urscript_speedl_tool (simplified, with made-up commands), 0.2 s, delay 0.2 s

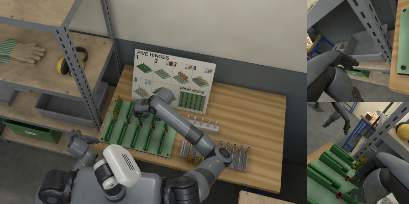R -102 1399 738, -4 100 1, -97 -4 25, 14, tips 16 32 123, 25 62 124, 6 62 125, -13 41 66. L -409 1481 626, 0 100 0, 48 0 -88, 96, tips 17 13 122, 29 -106 123, 6 -107 125, -18 -107 121. Base. Camera 1537, -3 86 50, 100 3 0

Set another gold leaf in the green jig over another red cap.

right: speedl(in_tool([0.069, -0.215, 0.010, 0.05, -0.03, 0.01]), a=5)
right: rq_move(218)
right: set_thumb([0.000, 0.000, 0.000])
right: set_index([0.000, 0.000, 0.000])
right: set_middle([0.000, 0.000, 0.000])
right: set_ring([0.000, 0.000, 0.000])
left: speedl(in_tool([0.000, 0.000, 0.000, 0.00, 0.00, 0.00]), a=5)
left: rq_move(0)
left: set_thumb([0.000, 0.000, 0.000])
left: set_index([0.000, 0.000, 0.000])
left: set_middle([0.000, 0.000, 0.000])
left: set_ring([0.000, 0.000, 0.000])
set_base([0.000, 0.000, 0.00])
